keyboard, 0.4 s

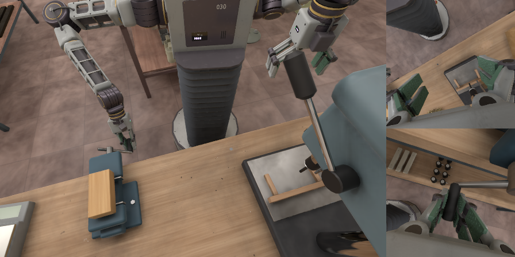R -317 750 360, 13 87 -47, -96 1 -26, 22. L 255 359 387, 0 100 0, 100 0 4, 112. Camera 1655, -3 86 51, 100 4 0

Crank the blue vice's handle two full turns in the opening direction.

R> d14 r82 w3 x10 L> a1
